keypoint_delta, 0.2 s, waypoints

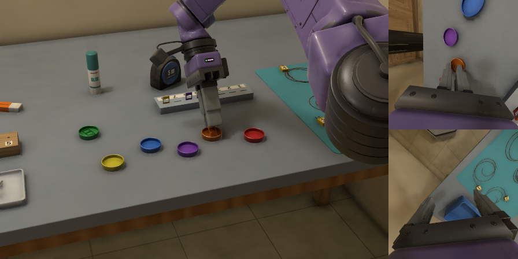R 551 397 885, 0 100 0, -96 0 28, 94. L 34 505 853, 18 82 -55, -26 58 77, 13. Camera 537, 0 52 85, 100 0 0

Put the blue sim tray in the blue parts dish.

R500500500 L500468513492511523496510510
